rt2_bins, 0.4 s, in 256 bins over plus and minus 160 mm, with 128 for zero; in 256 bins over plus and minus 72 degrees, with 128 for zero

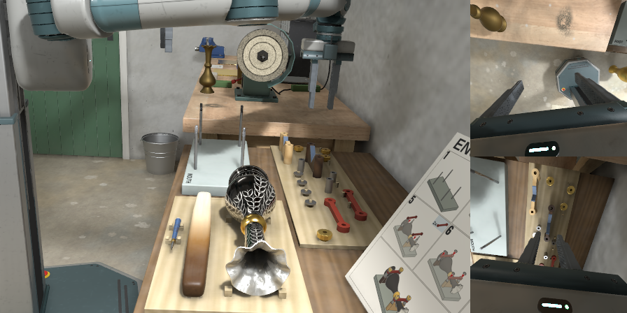R 720 -251 998, 0 0 -100, 97 -25 0, 40. L 379 331 1078, 0 0 -100, 0 -100 0, 128. Base. Camera 180 -1302 1237, 27 91 -33, 96 -26 5

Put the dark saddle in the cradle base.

0 129 130 78 128 128 129 176 128 128 128 128 128 128 0 128 128 128
